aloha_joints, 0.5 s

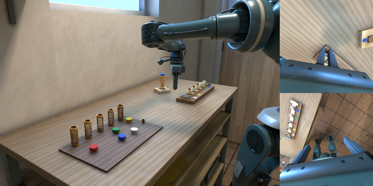R joints 115 35 -86 103 -65 103 -108, 399 -120 377, 0 0 -100, 0 -100 0, 110. L joints 73 72 -88 108 -100 78 -63, 407 354 87, 1 0 -100, 98 -18 1, 11. Torso joints 480. Base. Camera -690 648 392, 95 -9 -29, -10 -100 0
[1.272, 1.250, -1.540, 1.889, -1.747, 1.356, -1.100, 0.10, 2.014, 0.611, -1.501, 1.795, -1.137, 1.794, -1.893, 1.00, 0.480, 0.000, 0.000, 0.000]

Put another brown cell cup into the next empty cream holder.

[1.317, 0.872, -1.500, 1.631, -1.738, 1.449, -0.994, 0.09, 2.013, 0.611, -1.501, 1.795, -1.136, 1.794, -1.893, 1.00, 0.480, 0.000, 0.000, 0.000]
